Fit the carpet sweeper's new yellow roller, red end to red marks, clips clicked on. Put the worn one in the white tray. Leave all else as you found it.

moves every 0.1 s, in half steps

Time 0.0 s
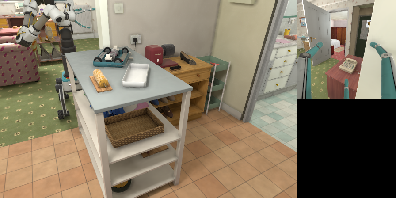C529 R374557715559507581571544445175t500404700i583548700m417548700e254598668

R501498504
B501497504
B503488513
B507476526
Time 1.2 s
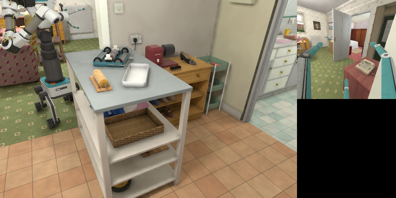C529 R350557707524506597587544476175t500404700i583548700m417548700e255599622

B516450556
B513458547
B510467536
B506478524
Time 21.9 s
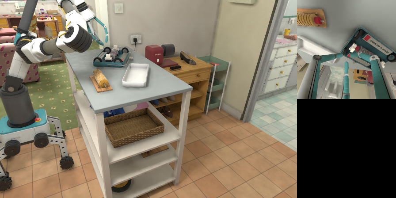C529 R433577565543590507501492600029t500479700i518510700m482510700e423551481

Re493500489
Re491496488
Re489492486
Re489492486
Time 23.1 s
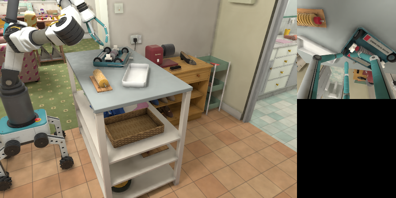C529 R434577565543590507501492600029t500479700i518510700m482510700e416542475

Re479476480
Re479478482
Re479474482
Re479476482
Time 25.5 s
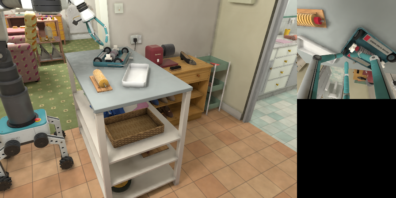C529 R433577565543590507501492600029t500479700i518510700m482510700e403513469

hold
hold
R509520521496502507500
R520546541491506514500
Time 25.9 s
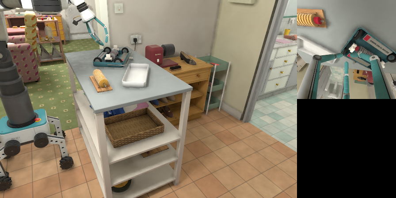C529 R434578566542590507501492600029t500479700i518510700m482510700e403513470

R529564555488508519500
R526560551488510519500
R516538533491506512500
R506516517
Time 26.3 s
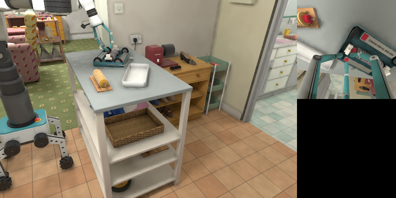C529 R438589573532595498507500600029t500479700i518510700m482510700e408516483

hold
hold
hold
R498516500502502500500
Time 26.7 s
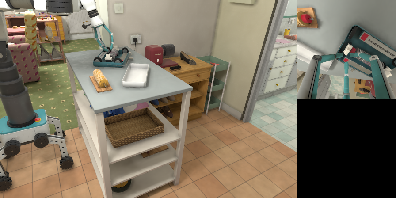C529 R438589574531595498507500600029t500479700i518510700m482510700e409516484

R496532501e498512492
R498540499
R498536500
R496530501500500500500
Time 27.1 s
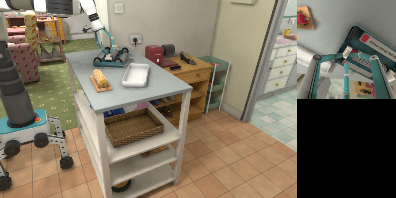C529 R438595574531595498507500600029t500479700i518510700m482510700e408518484

R496524501
R496514501
hold
hold
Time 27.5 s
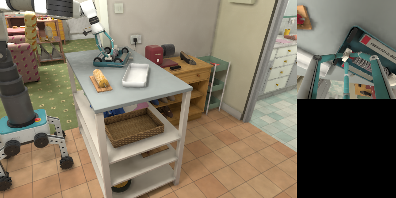C529 R438599574531595498507500600029t500479700i518510700m482510700e408520485

Rt500503500i497499500m503499500
Rt500509500i493496500m507496500
Rt500504499i496497499m504498499
Rt500513495i484490493m516490493
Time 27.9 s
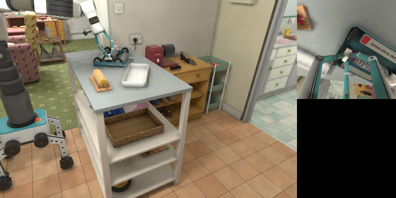C529 R438599574531595498507500600019t500484700i514508700m486508700e408520485

Rt500524489i470483485m529482485
Rt500531486i464478480m535478480
R498496500t500531486i473478484m528478484
R496500501t500532486i475477485m527477484
R496496501t500530487i476476485m526476484
R496458501
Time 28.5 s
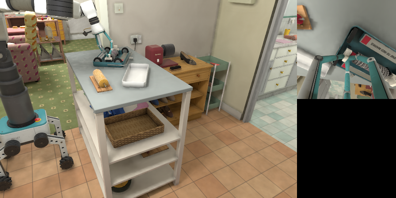C529 R438599574531595498507500600007t500487698i504507696m495507696e408520485

R498418500
R496416501i477475484m525475484
R496448499
Ri477474484m523475484
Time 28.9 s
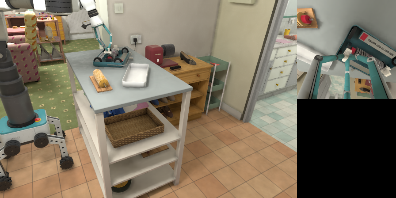C529 R438588574531595498507499600007t500486698i504506696m495506696e408515484

hold
Rt500532486i478474485m522475485
hold
R495504489i480474485m522475485
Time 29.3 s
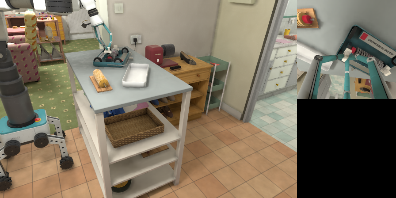C529 R438588574531595498507500600007t500486698i504506696m495506696e408515484

R492516465e487504464
R485532436i481474486m521474486e478510431
R480542412
R478550405m519474486
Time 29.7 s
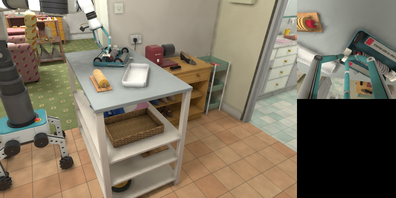C529 R436593565531595498507500600006t500485698i505505696m495505697e405517475

R481552412i482474486
R484552430
R487550452
R491544471498500500500i483474487m518474486
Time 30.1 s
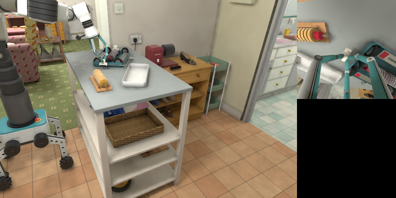C529 R434602552531595498507499600006t500485698i505505696m495505697e400521463

R495538487
R497530495i484473487m517474486
R498524499t500534485i485473487m516473487
R498516500t500518494i491489495m510489495
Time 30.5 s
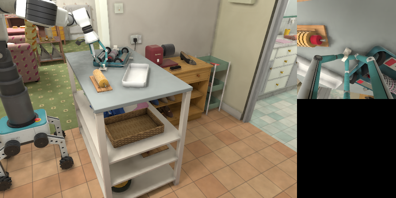C529 R433608550531595497507500600006t500484698i505504696m495504697e399523462

Rt500501500i500501500m500501500
Rt500499500i501501500m499501500
Rt500499500m499500500
Rt500499500i501500500m499500500
Rt500498500i502501500m498500500
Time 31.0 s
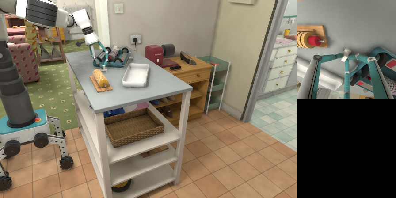C529 R433609550531595498507500600012t500482699i506506697m493506697e399524462

Rt500497500i504501500m497501500
Ri503501500
Rt500499500i506502501m494503501
Ri506503502m493503502
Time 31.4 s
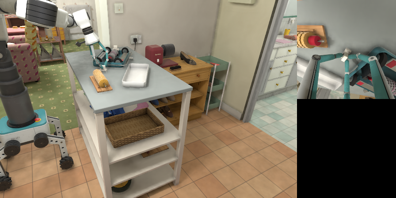C529 R433609550531595498507500600019t500479699i511508697m490508697e399524462

Rt500501501i506502502m493502502
Rt500500501i504501502m496501501
Ri503501501
Rm499501500
hold
Rm499500500
R496494501
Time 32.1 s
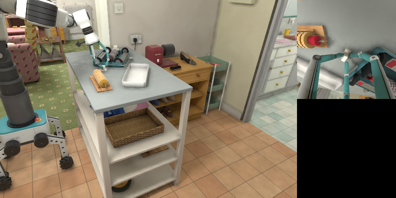C529 R433609550531595498507500600029t500479700i518511700m482511699e399524462

R496476501
R497452505502500500500e496480491
R499426521507498496500e499468494
R501414541512498491500
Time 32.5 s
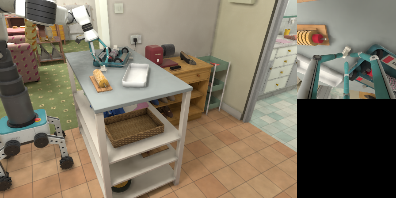C529 R433603551531595499507499600029t500479700i518511700m482510699e399521462

R502424571516498488500
R504440598519496485500
R507462618521496485500
R509476625521496485500
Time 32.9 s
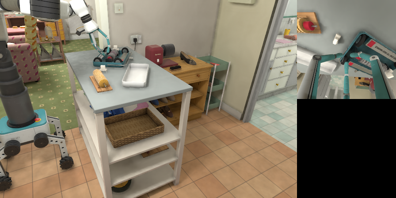C529 R435592566539592509505488599029t500479700i518511700m482510699e402519468

R507486628521496485500
R507492628519496485500e527516580
R508492630508498492500
R511492633497500503500
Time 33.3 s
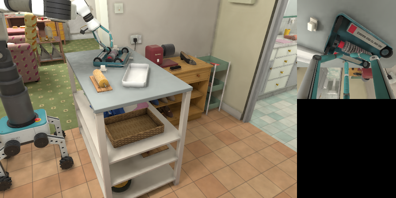C529 R437590588545587519502478597029t500479700i518511700m482510699e408521484

R513492637488502509500
R513492637482502512500
R513492635480504513500e504478674
R512490631479504515500
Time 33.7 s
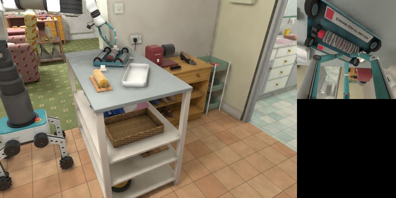C529 R440590611539591510504487599029t500479700i518511700m482510699e412519512

R509492619479504515500
R507492599480502513500
R502494563488502509500
R501494531
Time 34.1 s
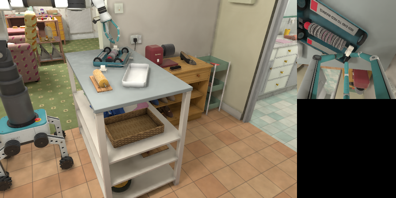C529 R441589628531595498507500600029t500479700i518511700m482510699e408516537

hold
hold
hold
hold
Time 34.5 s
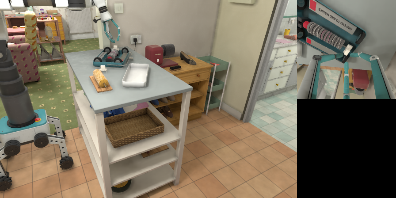C529 R442589629531595498507500600029t500479700i518511700m482510699e407516539

R498516500
R500534502500500498500
R500544502
R500542502
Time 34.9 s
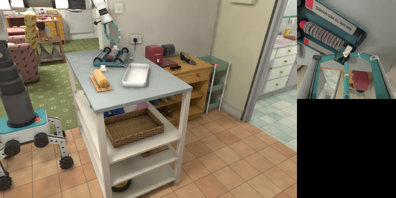C529 R442594629531595498507500600029t500479700i518511700m482510699e407519539

R498532500
R498524500
R496514501
hold
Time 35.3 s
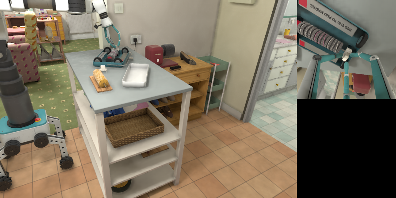C529 R442599629531595498507500600029t500479700i518511700m482510699e407522540

hold
R498498500t500503500i498498500m502499500
Rt500509500i493495500m507496500
Rt500502500i498499500m501499500
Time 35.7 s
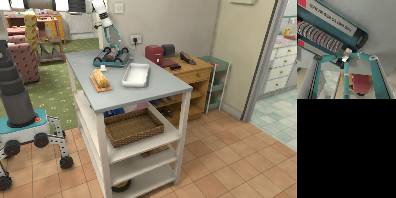C529 R442599629531595498507500600022t500483700i515509700m484509699e407522540

Rt500509497i488493496m511494496
Rt500520492i475485488m525486489
Rt500531486i463478479m537478480
Rt500532486i470478482m529479483
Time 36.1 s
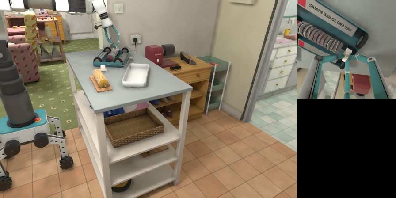C529 R442599629531595498507500600007t500486698i505507697m496507696e407522540

R496500501t500533485i472477483m526478484
R496496501t500532486i473476484m525477485
R496458501t500531487m524476485e502474501
R496418501i474475483e502454501
R496414501i475475483m524475484
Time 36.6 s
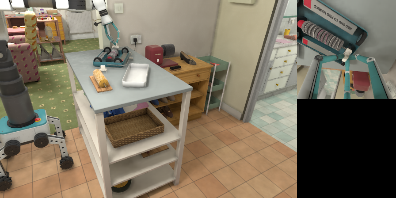C529 R442592629532595498507500600007t500486698i504506697m496506696e407518539

hold
hold
R500496500t500532486i476474483m522475484
hold
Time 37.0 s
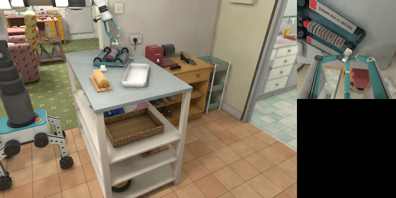C529 R442588629531595498507500600007t500486698i504506697m496506696e407515539

Ri477474484m521474485
hold
R495498505
R479502523i478474485m520474486
R459508546
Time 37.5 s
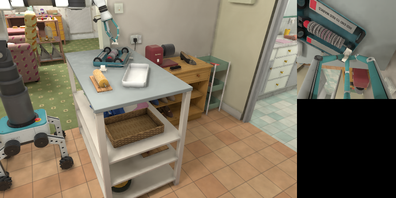C529 R442588630531595498507500600007t500486698i504506697m495505696e407516540

R438514570i479473485m519474486
R427520583
R420526590i481473485m518474486e457516590
R422534588e453518589
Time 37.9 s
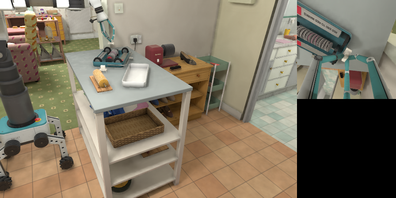C529 R431592643531595498507500600006t500485698i504505697m495505696e401518553

R432544578
R445552562t500534485i482473486m517474487
R462556542
R477554526
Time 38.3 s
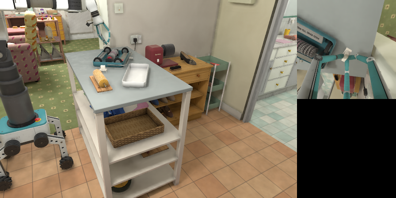C529 R421600654531595497507500600006t500485698i505505697m495505696e394523564

R490546511i483473486m515473487
R495538503
R496528501i484473487m515473488
R496520501500500502500t500527489i485485491m515486492
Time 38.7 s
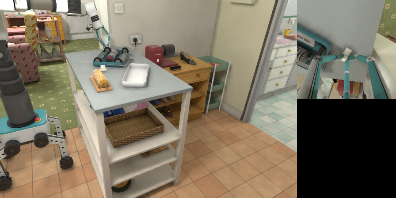C529 R420608656531595498507500600006t500484698i505504697m495504696e393527566

R496512501t500509497i496493498m504493498
R498504500t500499500i501500500m499500500
Rt500498500i501500500m499500500
Rt500499500i501500500m498500500
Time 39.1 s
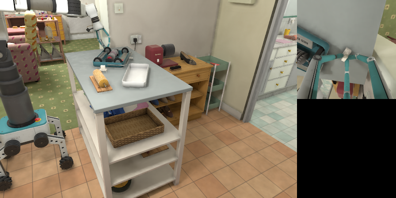C529 R420609656530595498507500600012t500481699i506506697m493506697e392528566

Rt500499500i502500500m498500500
Rt500498500i503501500m497501500
Rt500497500i503501500m496501500
Rt500498500m498501500
Ri506503501m494503501
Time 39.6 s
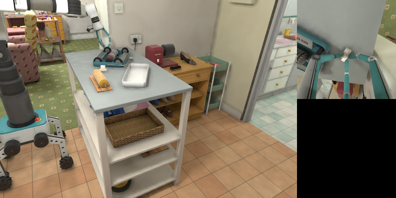C529 R420610656530595498507500600018t500478699i510507697m490507697e392528566

Rt500501501i507503502m494503502
Ri507503502m494503502
hold
Rm498501501
Ri501500500
Rm499500500
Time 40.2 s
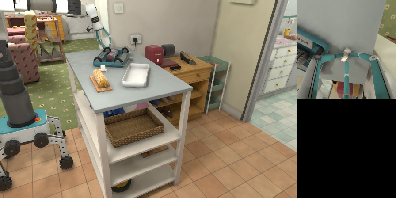C529 R420610656530595498507500600029t500479700i518510700m482511700e392528566

hold
R496486501
R496466501
R499442494503510497500t500495500i505503500m495503500e510468491
R502426483511526495500t500489500i510506500m490506500e522464472
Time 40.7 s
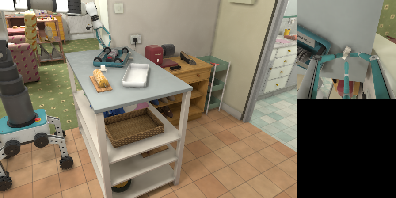C529 R420605656531595498508499600032t500478700i519511700m481511699e393526565

R506426464521542495500t500485500i513508500m487508500e539468446
R513438442527552494500t500484500i514508500m486508500
R517454424530558495500t500488500i511506500m489506500
R521468415530560495500m494503500
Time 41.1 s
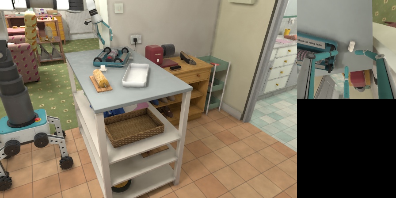C529 R422594648534594503535485592070t500458700i536521700m464521699e401522554

R520480411528562498500t500498500
R520486411526562498500
R520492411526562498500e529518411
R522494411524562498500e523516414
